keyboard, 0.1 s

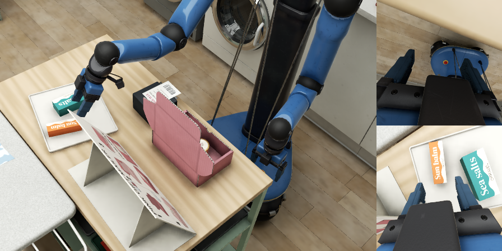R -284 1103 1004, -45 88 -18, -37 0 93, 61. L 366 1307 923, 0 100 -1, -78 0 63, 94. Base. Camera 2072, 5 76 65, 100 -7 0

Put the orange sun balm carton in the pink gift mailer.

R> a8 s4 e1 l1
